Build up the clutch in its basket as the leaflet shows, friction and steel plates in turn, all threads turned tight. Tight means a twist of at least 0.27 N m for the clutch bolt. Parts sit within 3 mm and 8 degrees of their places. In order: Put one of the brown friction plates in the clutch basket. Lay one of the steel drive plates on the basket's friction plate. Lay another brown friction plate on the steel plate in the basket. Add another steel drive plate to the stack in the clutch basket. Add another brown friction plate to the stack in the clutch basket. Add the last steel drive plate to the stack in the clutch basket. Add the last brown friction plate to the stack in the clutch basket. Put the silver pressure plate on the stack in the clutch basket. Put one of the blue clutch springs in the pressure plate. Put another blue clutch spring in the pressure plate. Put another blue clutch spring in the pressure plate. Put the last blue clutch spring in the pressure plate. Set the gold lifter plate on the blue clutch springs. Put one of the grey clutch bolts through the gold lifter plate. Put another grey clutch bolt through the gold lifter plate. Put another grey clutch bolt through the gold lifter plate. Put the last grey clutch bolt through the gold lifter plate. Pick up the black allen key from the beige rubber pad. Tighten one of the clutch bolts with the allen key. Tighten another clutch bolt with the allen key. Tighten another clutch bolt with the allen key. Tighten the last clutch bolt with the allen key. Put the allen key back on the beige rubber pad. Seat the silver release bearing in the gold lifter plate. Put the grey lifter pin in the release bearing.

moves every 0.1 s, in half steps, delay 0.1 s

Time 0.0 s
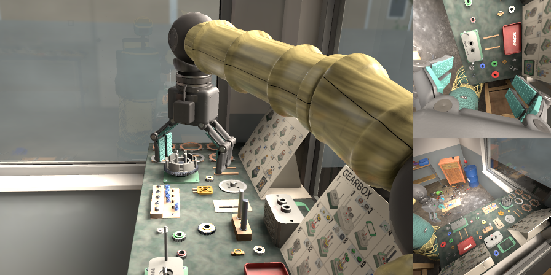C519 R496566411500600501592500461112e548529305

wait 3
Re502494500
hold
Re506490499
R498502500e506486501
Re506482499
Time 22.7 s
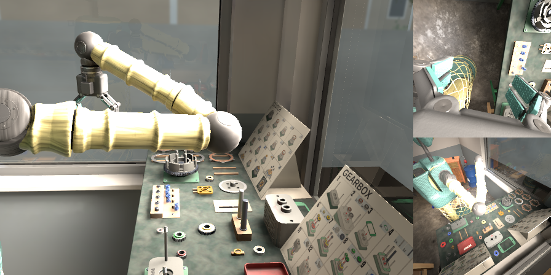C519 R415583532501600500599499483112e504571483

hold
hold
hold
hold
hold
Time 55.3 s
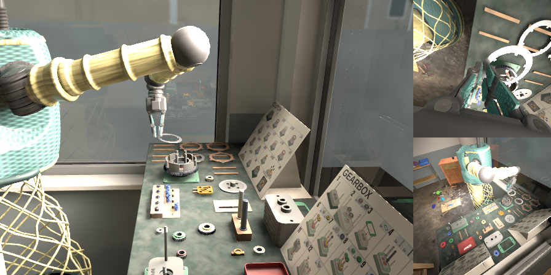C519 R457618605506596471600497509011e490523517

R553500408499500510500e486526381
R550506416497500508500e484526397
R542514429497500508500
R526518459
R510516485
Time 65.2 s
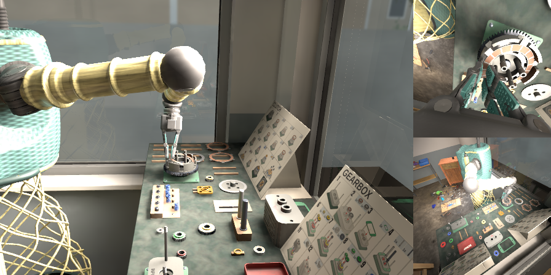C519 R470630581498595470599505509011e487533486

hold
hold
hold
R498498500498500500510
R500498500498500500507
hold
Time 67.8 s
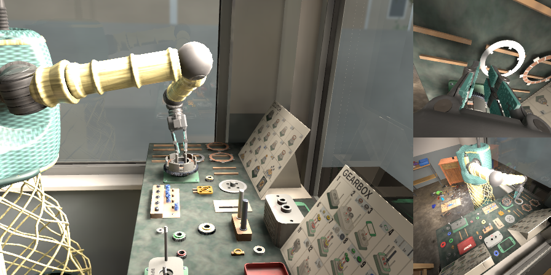C519 R479642624519594472598483508021e493535535

hold
hold
hold
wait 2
R498512500500500498500
R498524500
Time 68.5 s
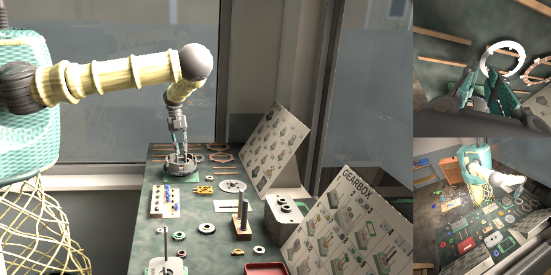C519 R479642624519594472598483508021e493536535

R498528500
R500524502
R500514500
R498506500
hold
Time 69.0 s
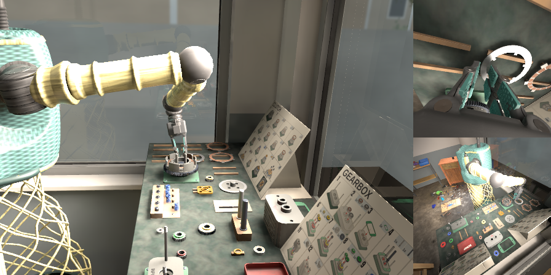C519 R479648624519594472598482508021e494538537

hold
R500498500500500500486
hold
hold
hold
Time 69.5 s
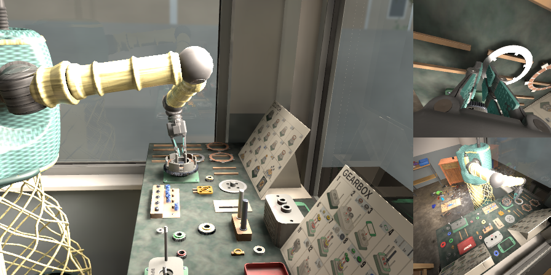C519 R479648624519594472598482508011e494538537

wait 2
R500490502e501500496
R500474502e499492494
R498450500e495474489
R498428500e494464483
R500410502e493456479
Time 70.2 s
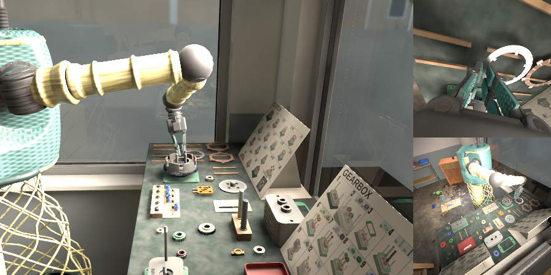C519 R479642624519594473598482508011e493536535

R500408498e491452479
R498418488498500502500e489454474
R494436471497500504500e493470459
R489462446499500508500
R484484421498500512500
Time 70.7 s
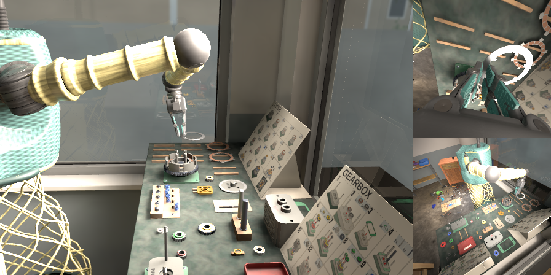C519 R478620621518594472598483509011e491524527

R482496407498500514500e495508404
R481498403498500514500e491514398
R481500403498502514500e487516397
R480502405498502514500e483518399
R481510415496500514500e484520409
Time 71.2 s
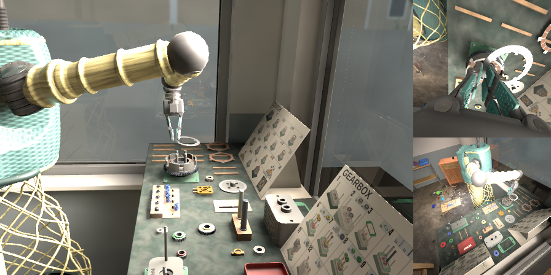C519 R474618596507596472600495509011e489526500

R485516431496500512500e487524432
R493518461e493516463
R496516485
R498512498
R498508500
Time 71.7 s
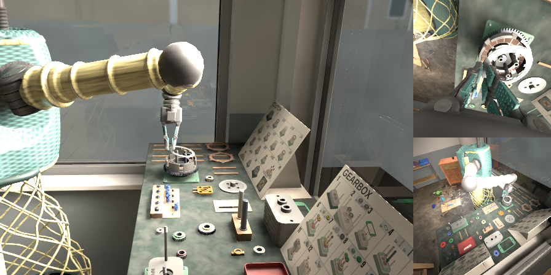C519 R471622581499596470600503508011e486531485

R500504500
R500502500
hold
hold
hold
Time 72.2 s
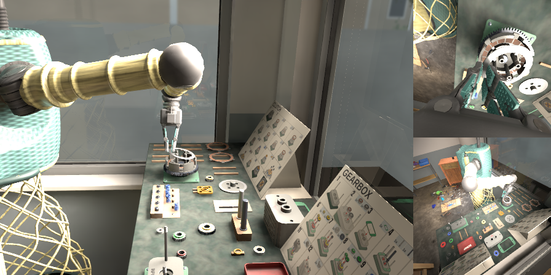C519 R471623581500595470600503508011e486531485

R500506502
R499514504500502500500
R499522504
R500526502
R498522500
R498514500
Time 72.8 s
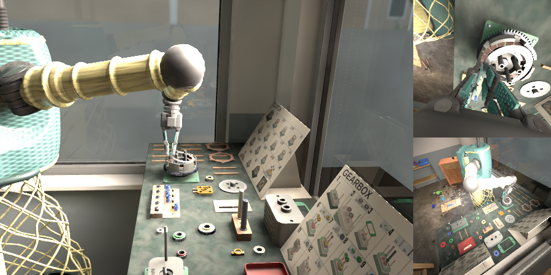C519 R471628581499595470600503507011e487533486

R498506500
hold
hold
hold
hold
R498500502500500500510
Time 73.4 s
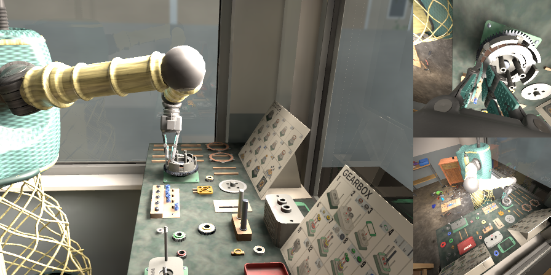C519 R471630581499596470600503507011e487533487

R498500502500500500507
hold
hold
R500492500e499504496
R500480500e497496494
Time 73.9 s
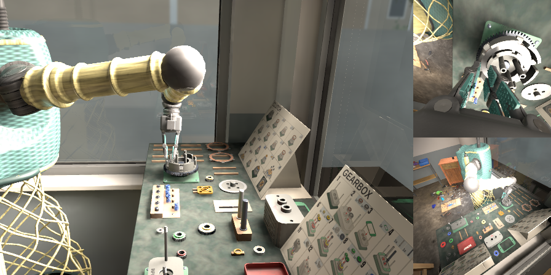C519 R470630581499595470600503507018e487533487

R501472504500498500503e498492502
R508468515
R522476533500490498500
R537488555501476496500
R549496573501468494500e515490571
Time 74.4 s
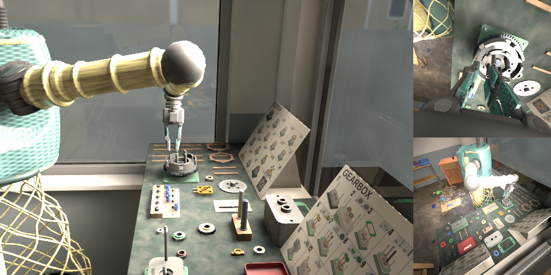C519 R474623586502596471599502514021e487531489

R554500582501464492500e514494573
R555502584503464492500e512496572
R557502584505464493500e511500568
R557506584505464493500e510504564
R556516582505464493500e508506562
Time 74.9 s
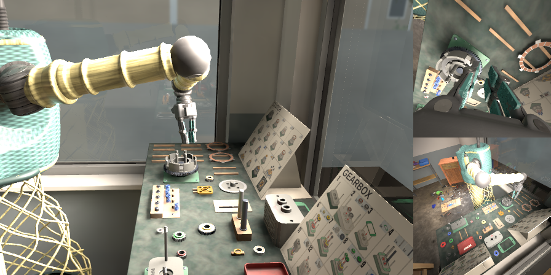C519 R489623609517595475589496546021e491529508

R554524582505464493500e506510559
R556526582507464493500e507518555
R556528582507464493500e505520551
R554528582507464493500e504518547
R554528582507464495500e504524547
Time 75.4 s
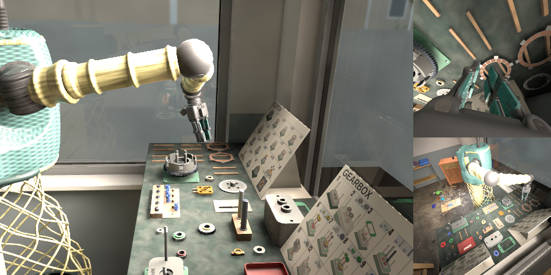C519 R505630632528595487568490572021e493532525

R554526582509464495500e502524543
R549530573509466495500e503528541
R540532562507472495500e502528531
R529530542506480497500
R513530520
